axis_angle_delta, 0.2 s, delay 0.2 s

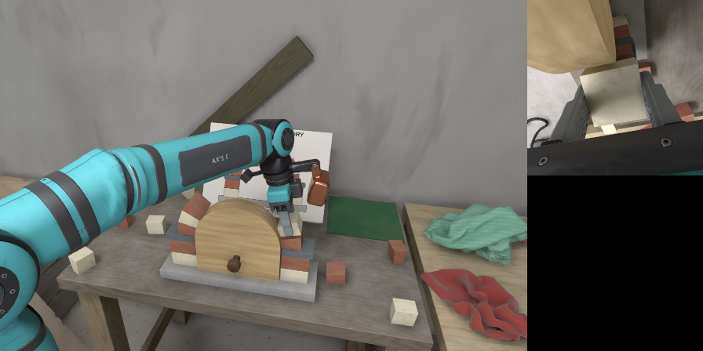R 438 -385 188, -6 -23 -97, 97 -24 0, 50. Base. Camera -253 -265 696, 88 -7 -48, -7 -100 2

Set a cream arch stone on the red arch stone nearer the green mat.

position: 0.0 0.0 -0.9; rotation: -0.59 -0.81 -0.04 0.1; gripper: 4.1
base: 0.0 0.0 0.0
